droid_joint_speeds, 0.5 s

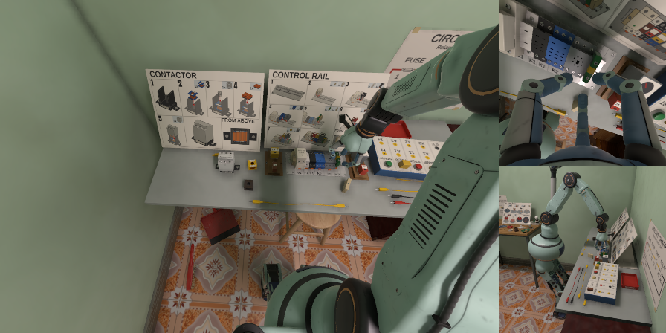R joints 16 26 110 10 38 72, 443 -109 77, 2 6 -100, -9 -99 -7, 36, tips 0 -26 147, 22 13 146, -22 13 146. Torso joints 288. Base. Camera 40 213 672, 51 2 -86, 4 -100 0

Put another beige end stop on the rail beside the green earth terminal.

[0.48, -0.13, 0.48, 1.05, -0.02, -0.75, 0.52, 0.000, -0.027, 0.000, 0.024, 0.014, 0.000, -0.024, 0.015, 0.000, 0.000, 0.000, 0.000, 0.000]
